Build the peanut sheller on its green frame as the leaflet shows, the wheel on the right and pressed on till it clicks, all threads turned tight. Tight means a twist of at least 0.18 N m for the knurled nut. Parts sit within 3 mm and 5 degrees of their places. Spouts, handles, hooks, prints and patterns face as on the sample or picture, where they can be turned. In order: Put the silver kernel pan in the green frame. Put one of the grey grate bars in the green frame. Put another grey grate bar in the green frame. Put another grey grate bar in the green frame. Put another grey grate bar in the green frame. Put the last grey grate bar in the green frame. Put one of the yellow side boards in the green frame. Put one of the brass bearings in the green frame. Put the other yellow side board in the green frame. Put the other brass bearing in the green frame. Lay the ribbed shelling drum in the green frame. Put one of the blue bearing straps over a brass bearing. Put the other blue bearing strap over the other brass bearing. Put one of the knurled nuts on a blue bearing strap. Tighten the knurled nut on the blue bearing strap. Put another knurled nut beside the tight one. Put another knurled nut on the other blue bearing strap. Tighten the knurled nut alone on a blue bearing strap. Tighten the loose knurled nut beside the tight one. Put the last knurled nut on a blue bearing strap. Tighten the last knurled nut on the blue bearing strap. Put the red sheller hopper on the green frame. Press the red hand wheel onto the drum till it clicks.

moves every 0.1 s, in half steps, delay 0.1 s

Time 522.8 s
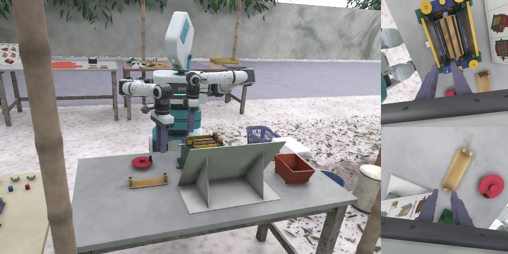C522 R480639521499600500444500583032e430585577 L511637578500600500516500401032e579569606

L498500499 B500500532
B500500525
R498500499 B500500517
R496500500 L498500499 B500500509
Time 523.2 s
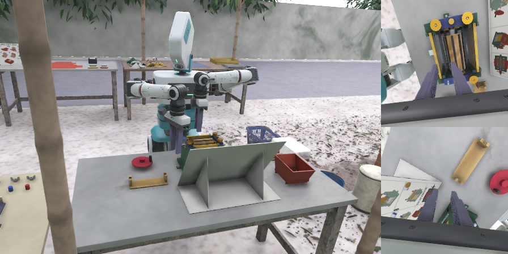C522 R494639520499600500436500577032e440585572 L520637581500600500525500403032e585569616

hold
hold
hold
hold
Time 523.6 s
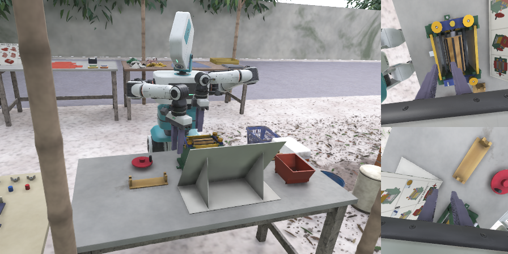C522 R495639520500600500436500576032e441585571 L520637581500600500526500403032e586569617

L514500508500496500509
L532502517500492500500
L553504528500486500500
L571504537500480500500
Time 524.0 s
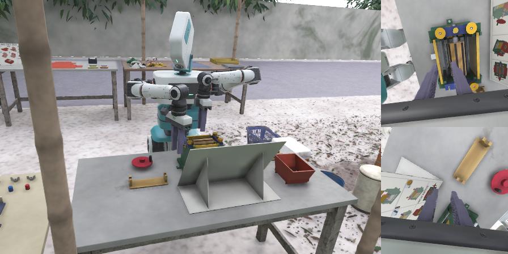C522 R495639520500600500436500576032e441585571 L525637583500600500530500405040e589570619

L584504544500476500500e574502562
L592506550500474500500e576506574
L595512553503474499500e575516577
L596516551503474499500e569524581
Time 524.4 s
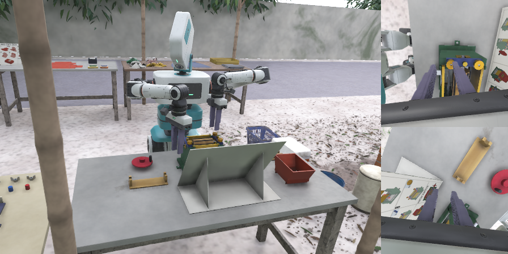C522 R495639520500600500436500576032e441585571 L544639594499600499548499412041e606571633

L594522550503474499500e565532586
L594524550503474499500e557538589
L595526549501474498500e549542593
L592528550501474498500e541548596
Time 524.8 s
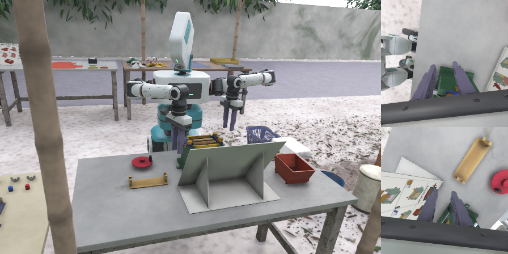C522 R495639520500600500436500576032e441585571 L565643605499600500565500424041e620578653

L592530550501474498500e532552599
L593528548501474498500e524556602
L593528548501474498500e512554600
L594528550503474499500
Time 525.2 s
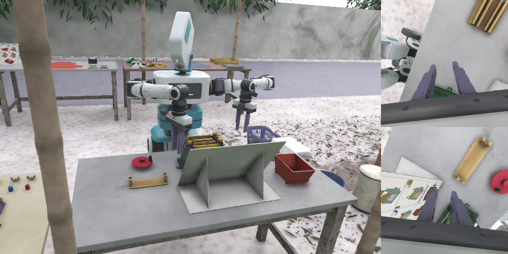C522 R495639520500600500436500576032e441585571 L586650617499600499579500438041e627590676

L595528549503474499500
L595528549501474498500
L593528548501474498500
L595528549501474498500
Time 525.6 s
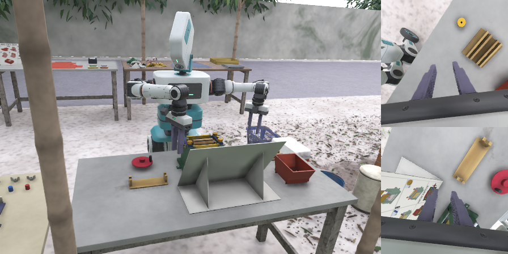C522 R495639520500600500436500576032e441585571 L606656628499600500590501456041e626603697

L595528549501476498500
L591530547501476498500e476532549
L574536536501480498500
L552542525501486498500
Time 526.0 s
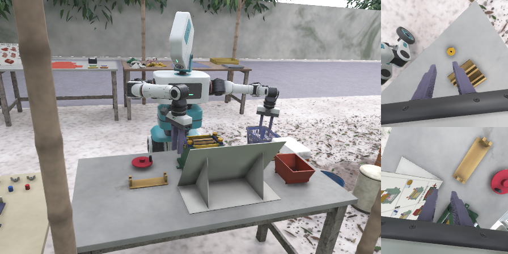C522 R495639520500600500436500576032e441585571 L626663639499600500596501473041e620611711

L527540513501492496500
L510530502
L503518499
hold
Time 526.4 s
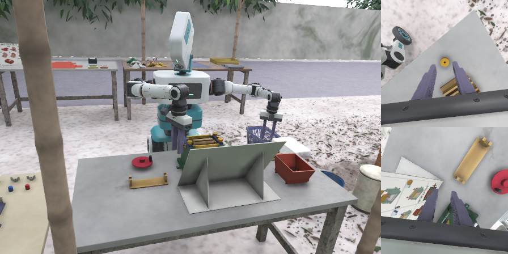C522 R495639520500600500436500576032e441585571 L631671642500600501598500478041e618613715

hold
hold
L498514499
L498530499
L500540500e497508501
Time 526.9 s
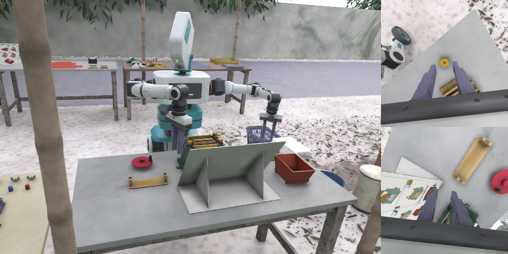C522 R495639520500600500436500576032e441585571 L631673642500600500598500478041e618613715

L503544499e499504504
L503540499e499502504
L500528500e499502502
L498514499e499498502
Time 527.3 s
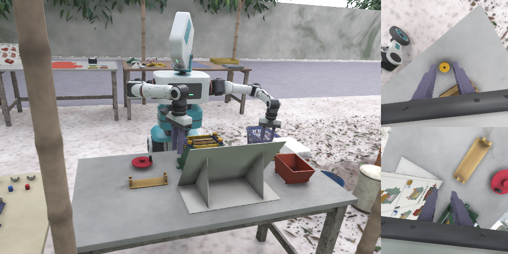C522 R495639520500600500436500576032e441585571 L631682642500600501598500478041e618613715

hold
hold
L500498500498500499460
hold
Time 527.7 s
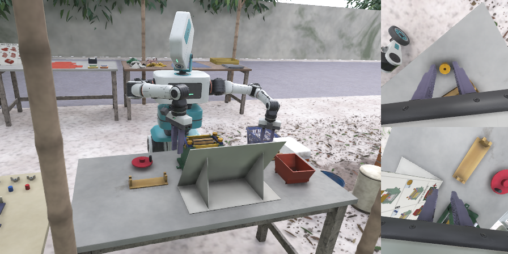C522 R495639520500600500436500576032e441585571 L631684642500600500598500478041e618613715

hold
L501500498
hold
hold
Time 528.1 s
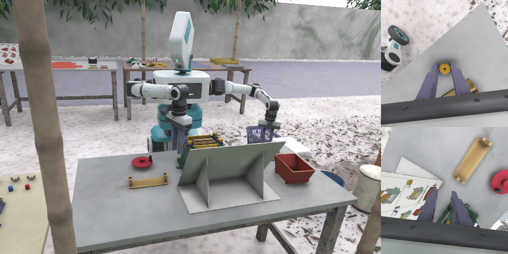C522 R495639520500600500436500576032e441585571 L631684642501600500598499478026e618613716

hold
hold
L500486500
L496468499
L480456490502492501500
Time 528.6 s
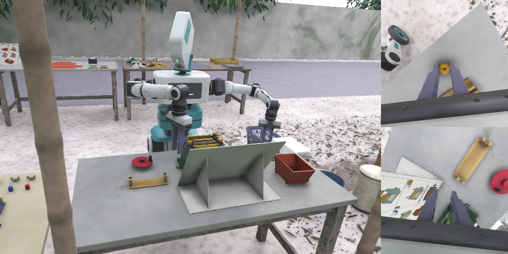C522 R495639520500600500436500576032e441585571 L631681642501600500598499478025e618613716

L461452480502482501500
L437452468500472500500
L421456462499466502500
L416458458499464502500
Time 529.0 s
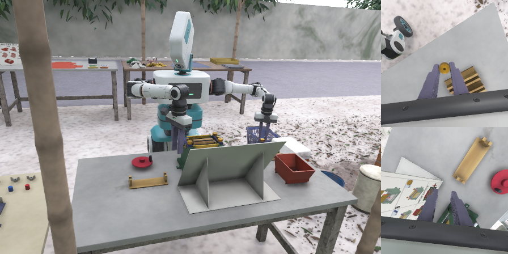C522 R495639520500600500436500576032e441585571 L620671636501600500600499494025e620611712

L414460457499462502500
L414460457499462502500
L414460457499462502500
L412460456501462503500
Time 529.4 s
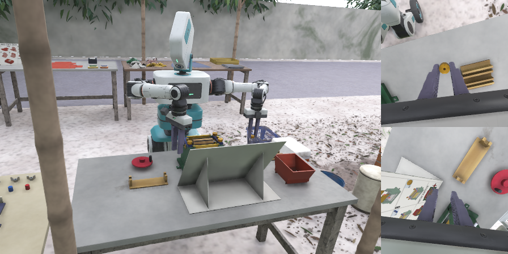C522 R495639520500600500436500576032e441585571 L601662626501600500597499523025e625604699

L414460457501462503500e507442408
L414460457499462502500
L414458457497462501500
L414458457499462502500
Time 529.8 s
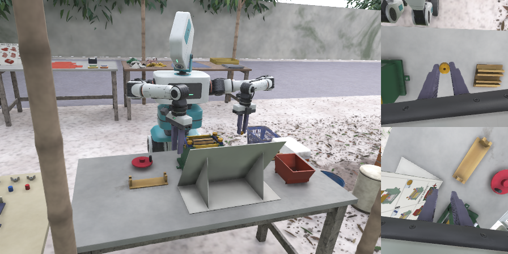C522 R495639520500600500436500576032e441585571 L582653617501600500587499550025e628591679

L415458455499462502500
L413460454499462502500e460438411
L414460457499462502500e451438418
L415460455499462502500e445444422
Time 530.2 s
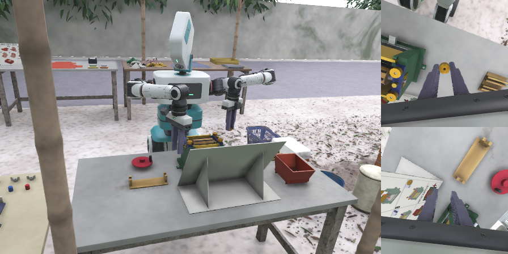C522 R495639520500600500436500576032e441585571 L563644607501600501569499573025e621577657

L413464454499462502500e439450426
L410470455497462501500e433454430
L408476455497460501500e427460434
L409484453499460502500e421466438
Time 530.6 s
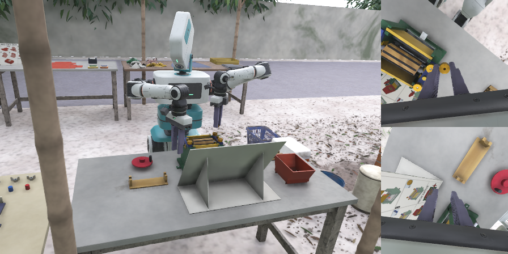C522 R495639520500600500436500576032e441585571 L543636596501600500545500589025e607565640

L409490453499460502500
L409492453497460501500
L408492455497460501500
L408492455499460502500
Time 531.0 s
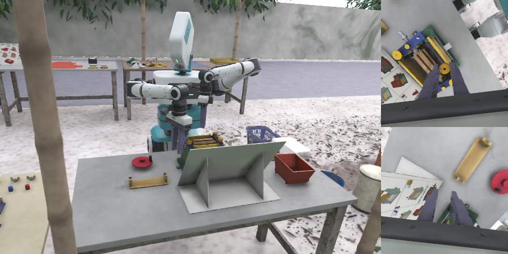C522 R495639520500600500436500576032e441585571 L523634586500600500515500599025e589559626

L413496454500462500500e408490465
L431510464498470499500
L452524474497478501500
L477530487
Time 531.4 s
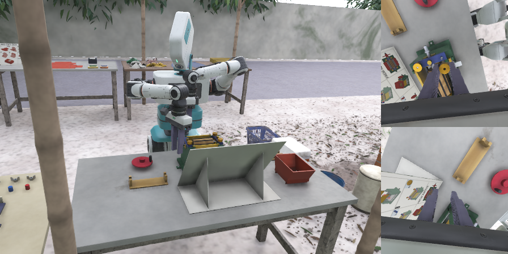C522 R495639520500600500436500576032e441585571 L505635577501600501489500599025e569557617

L495528496
L502518501500500500500
hold
hold
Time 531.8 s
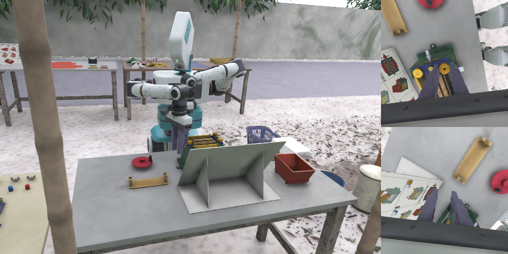C522 R495639520500600500436500576032e441585571 L504640576500600500486500599025e566560615

L500498500
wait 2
L500506500
L500514500
L500516500
L500514500
